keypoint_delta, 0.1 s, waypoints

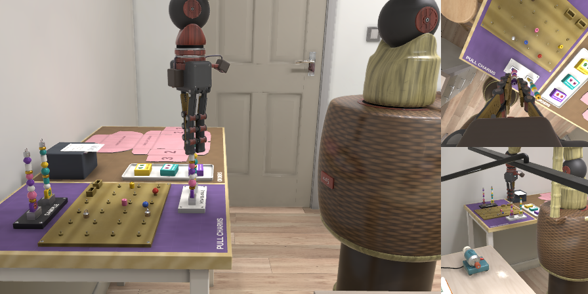R -61 224 818, 1 100 0, -58 0 81, 14. Base. Camera 368, 0 27 96, 100 -1 0

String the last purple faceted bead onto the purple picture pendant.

R501500500504500492493500509 B500500500
